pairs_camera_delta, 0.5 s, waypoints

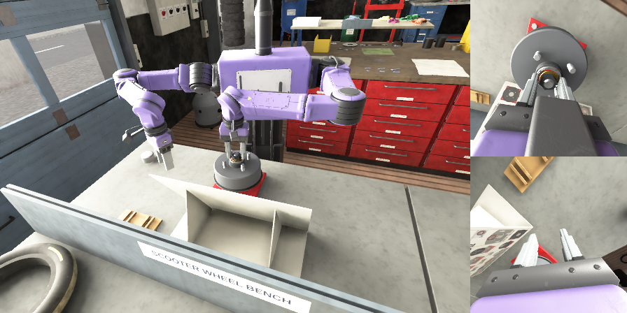R -240 20 848, 7 80 59, -63 -42 65, 46. L 4 -8 898, 7 81 59, 98 5 -17, 41. Base. Camera 672, -7 -81 -59

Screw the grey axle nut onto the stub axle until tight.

R: position x=+0 y=-1 z=+0 | L: position x=+0 y=+0 z=+0 rotation rx=-5.0 ry=-59.6 rz=-43.4 | base forward=+0 left=+0 turn_left=+0.0
